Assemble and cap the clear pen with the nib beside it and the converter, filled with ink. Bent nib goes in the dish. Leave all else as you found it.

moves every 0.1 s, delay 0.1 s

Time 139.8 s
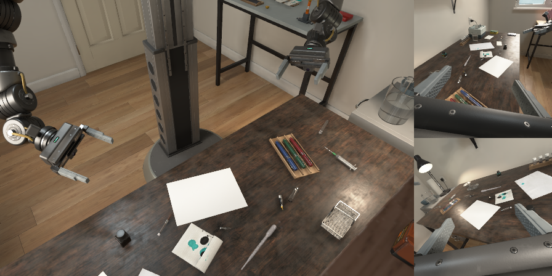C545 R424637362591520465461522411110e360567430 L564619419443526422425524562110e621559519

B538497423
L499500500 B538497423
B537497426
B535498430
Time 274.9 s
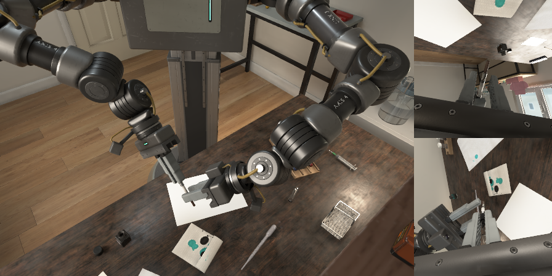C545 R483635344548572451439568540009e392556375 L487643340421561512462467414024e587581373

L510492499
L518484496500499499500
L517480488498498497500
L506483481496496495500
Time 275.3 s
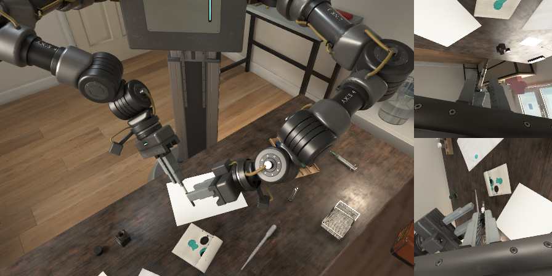C545 R483635344548572451439568540009e392556375 L492638338422562510462466414024e591577374

L483496476495495493500
R499500501 L461509474494494491500
R497500508 L449517475494493491500
R496500516 L448517475493493491500
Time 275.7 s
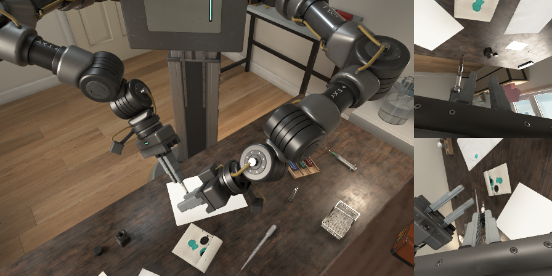C545 R483635345548572451439568541009e392556375 L480639328429570499465464414024e577575368

R497499520 L452516477494494492500
R498499517 L458513479495495493500
R499500510 L468511483496496495500
R499500504 L476508488497497497500
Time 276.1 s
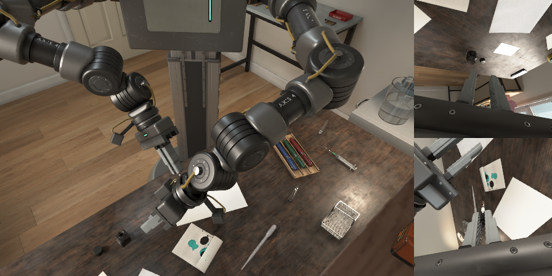C545 R482635352548572451439568540009e391556376 L463645320436576489468461414024e556576364

R500500501 L488505494
hold
hold
hold
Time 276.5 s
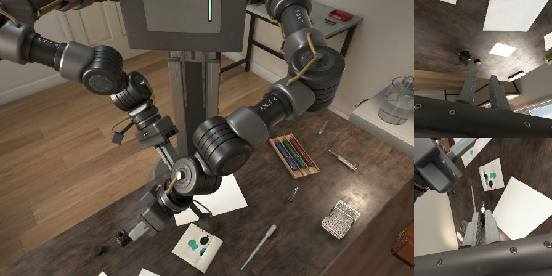C545 R482635352548572451439568540009e391556376 L460646318437577488468460414024e552577364

hold
B500500503
B500500512
B500500526
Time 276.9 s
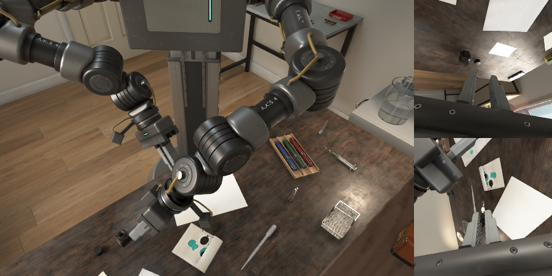C545 R483635352549572451439568540009e392556374 L462646318437577487469460414024e553577364

R502500500 B500500540
L503500499 B500500551
B500500562
R501500501 L502499500 B500500569
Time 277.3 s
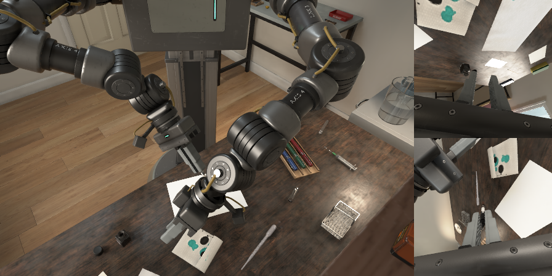C545 R501635353555572459434568531009e408556362 L485646316440577478482460410024e569577375

B500500575
L501499501 B500500577
B500500578
B500500576
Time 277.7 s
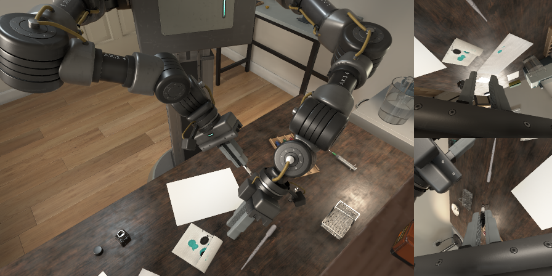C545 R529635360563572472428568515009e436556348 L522646320446577465502460408024e590577396

B500500570
R500499500 B500500563
B500500554
L498500500 B500500543
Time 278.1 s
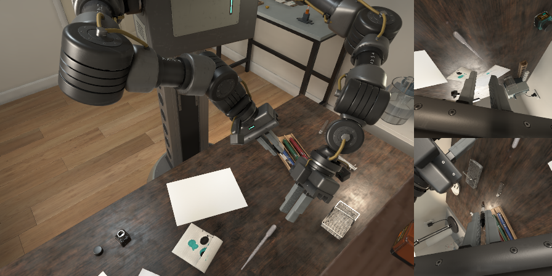C545 R551635370567572484427568501009e461556341 L551646330453577456520460410024e604577418

R499500500 B500500529
R498500499 L498500499 B500500516
L497500498
hold
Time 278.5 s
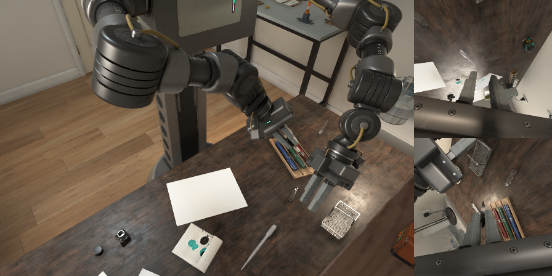C545 R557635374568572488427568497009e469556340 L559646334456577453525460412024e607577425

L499500500
hold
hold
hold
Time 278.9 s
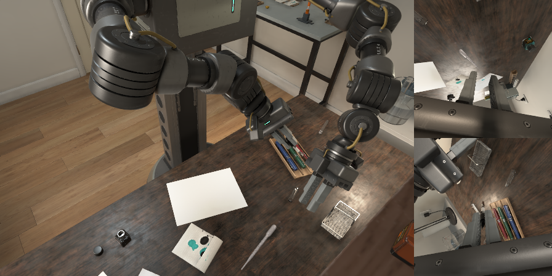C545 R556635374568572488427568497009e469556340 L559646334456577453525460412024e606577424

hold
R498497503495494501500 L505500511498503498500
R497494507489488502500 L511501524496508495507
R497491512482481503500 L520501540492513491500
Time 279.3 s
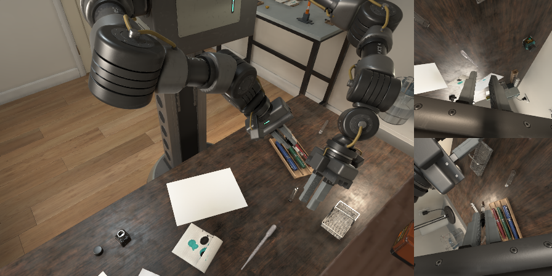C545 R556634375568573489427567487009e469555340 L560647338456577453519457412024e611577428

R498489514478477504500 L524501549490518488500
R498489513476474505500 L526501553488521486500
R498489511476473505500e512477508 L525501554487523484500
R500490508476473505500e513479509 L524502553487525483500
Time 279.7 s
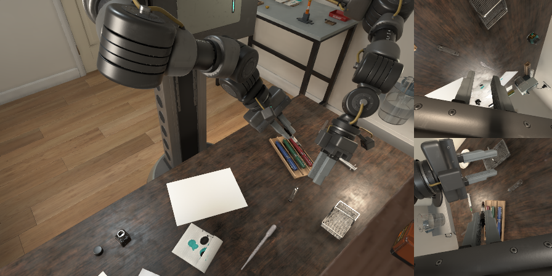C545 R555630380567573489435550443009e474547343 L571647358458577452486442420031e627574445

R503491506476474504500e512481509 L524502553486527482500
R507494501476473504500 L525502552486528481500
R510497497476473504500 L525502552486528481500e522487548
R510500493476473505500 L525502551486528481500e518487546
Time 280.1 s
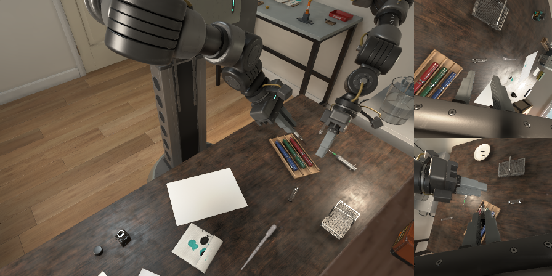C545 R557627381566574489462521410009e478541346 L581648380460578452443438446031e637569464

R509502492476473504500 L524502550486529481500
R508503491477473504500 L524502551486529481500
R508503492477473504500 L524501551486529481500
R508503491476473504500e505494504 L525502552486529481500
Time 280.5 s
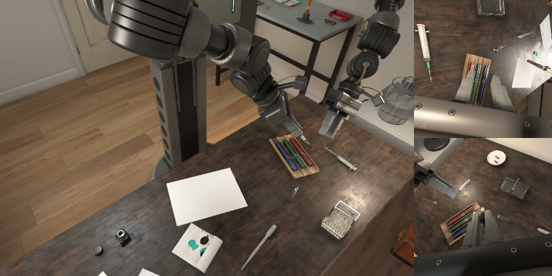C545 R561628377565575490498488401009e479540346 L592648401462579451414451487031e643566485

R508503492476472504500 L525502553487528481500
R508504491476472504500 L525503554487527481500
R508504491476472504500 L525504553488526482500
R508504490476472504500 L525507553489525483500
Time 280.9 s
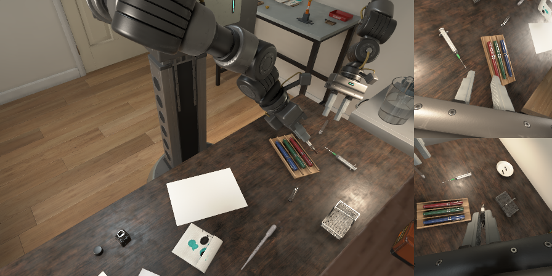C545 R564630374565575490537457417009e481538348 L602649422464579451407476529031e644565509

R508504490476472504500e502503500 L523511549490523484500
R509505490477472504500e503506500 L515523535492519487500
R509506489477472504500e505503502 L507532518494515490500
R509506487479474504500e502505500 L501532503497509494500
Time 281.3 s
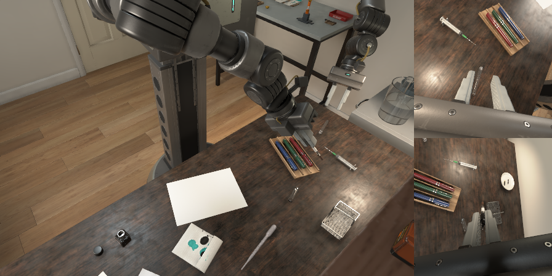C545 R568632370564576490566439455009e483539349 L609658437465580450417498555031e641566522

R509505488481478503500e500508498 L499524497
R507505491485483502500 L498513497
R505503494489487502500
hold
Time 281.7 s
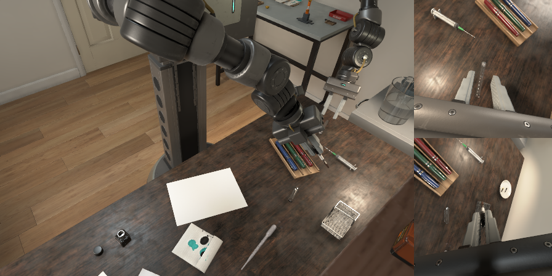C545 R571634366563577490576436488009e484541349 L609664436465580451418500558031e642569519

L500500501
R500500500500500500500
hold
hold
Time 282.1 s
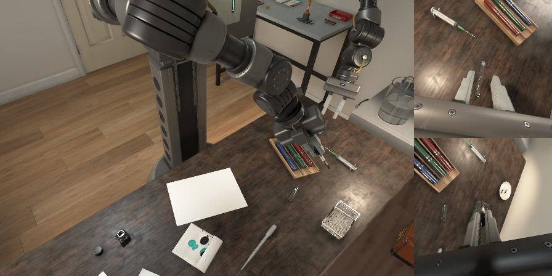C545 R571634366563577490576436490009e484541349 L609664436466580451418500557031e642569519

L498509497
L497519495
L497523495
L498520496
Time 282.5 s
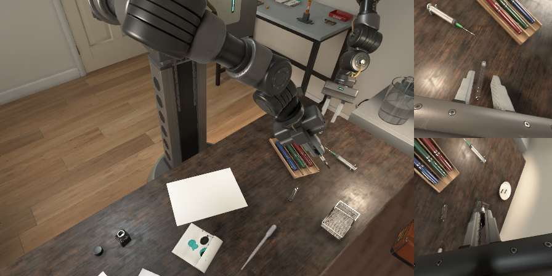C545 R571634366563577490576436490009e484541349 L608670435465580451418500558031e642572514

L498515497
L498511498
R499500500
hold
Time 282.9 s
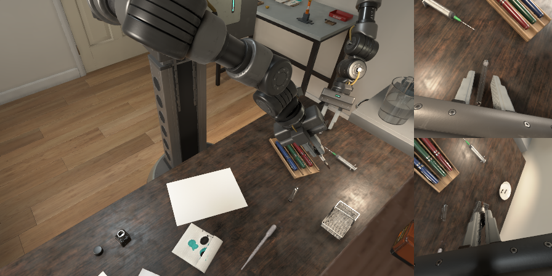C545 R571634366563577490576436490009e484541349 L607675434465580451418500558031e642575511

L500500500
hold
hold
L500500500500500500469
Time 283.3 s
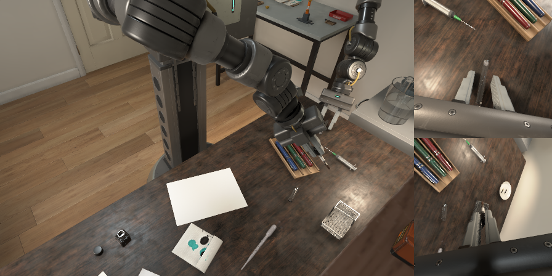C545 R571634366563577490576436490009e484541349 L607675434466580451418500557031e642575511

hold
hold
hold
hold
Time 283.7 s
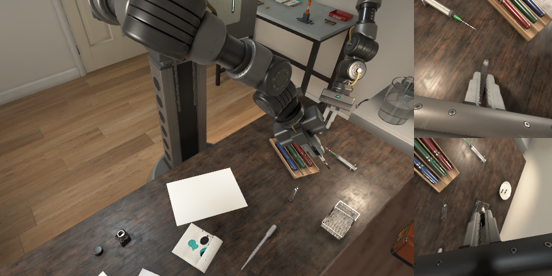C545 R571634366563577490576436490009e484541349 L607675434465580451418500557011e642575511

hold
hold
hold
R499500505506496498500 L501489502
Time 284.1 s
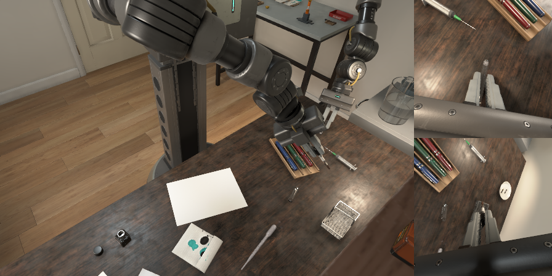C545 R571634366563577490576436490009e484541349 L607675434465580451418500557011e642575511

R499500511513492497500 L502477504499500500500
R498501515521488496500 L503463505496500502500
R498500517526485495500 L501456501493501504500
R498500517529483494500 L493462485489502505500
